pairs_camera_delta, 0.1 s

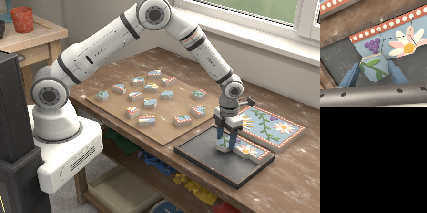R 238 125 1421, -1 86 51, 47 45 -76, 61. Base. Camera 873, 1 -86 -51

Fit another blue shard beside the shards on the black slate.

position x=+0 y=+4 z=+3 grip=-11
